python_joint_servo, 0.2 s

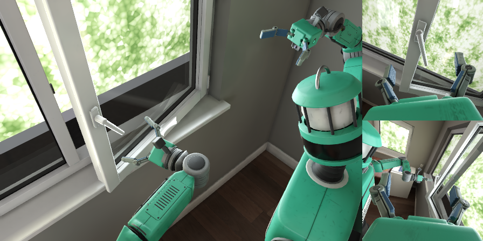R joints 148 74 90 127 146 35 -13, 284 -178 1579, 33 94 -7, 94 -31 15, 116. L joints 100 41 92 133 12 94 119, 547 167 1355, 100 2 -1, 2 -86 51, 116. Torso joints 442. Camera 96 567 2009, 41 -58 -70, -82 -57 -1
right.servo_j([2.585, 1.292, 1.572, 2.220, 2.557, 0.606, -0.219])
right.gripper.move(0.116)
left.servo_j([1.739, 0.713, 1.612, 2.326, 0.201, 1.634, 2.084])
left.gripper.move(0.116)
torso.move(0.442)

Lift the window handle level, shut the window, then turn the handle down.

right.servo_j([2.585, 1.290, 1.572, 2.221, 2.556, 0.604, -0.217])
left.servo_j([1.735, 0.701, 1.609, 2.327, 0.191, 1.641, 2.091])
